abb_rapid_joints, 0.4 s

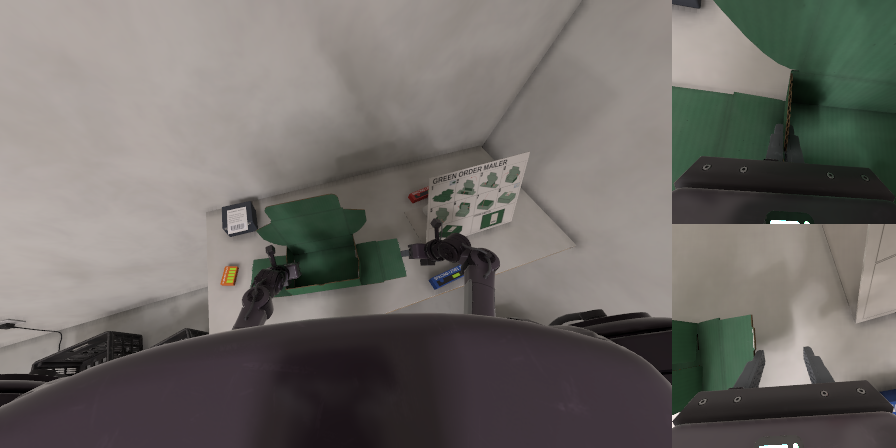R joints -6 5 30 82 -62 -54 31, 425 -304 870, 32 29 -90, 2 -95 -30, 55. L joints -16 3 -11 84 -4 -35 19, 438 132 821, 53 -16 -83, 2 -98 20, 3. Torso joints 940. Base. Head -5 59. Camera 121 -7 1636, 51 -5 -86, -9 -100 0
T_ROB_R: MoveAbsJ [-5.6,4.5,30.1,82.5,-61.7,-54.3,31.4], vmax, fine, tool0;
T_ROB_R: g_MoveTo 54.5;
T_ROB_L: MoveAbsJ [-15.9,2.9,-10.9,84.5,-3.8,-34.8,18.7], vmax, fine, tool0;
T_ROB_L: g_MoveTo 2.6;
Set_torso [940.0];
Set_base [0.0,0.0,0.0];
Set_head [-5.2,58.8];

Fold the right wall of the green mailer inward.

T_ROB_R: MoveAbsJ [-7.5,-1.5,28.0,93.6,-66.3,-60.7,39.3], vmax, fine, tool0;
T_ROB_R: g_MoveTo 55.5;
T_ROB_L: MoveAbsJ [-15.9,2.8,-10.7,84.0,-4.1,-33.8,18.8], vmax, fine, tool0;
T_ROB_L: g_MoveTo 0.0;
Set_base [0.1,0.0,0.0];
Set_head [-5.4,58.9];
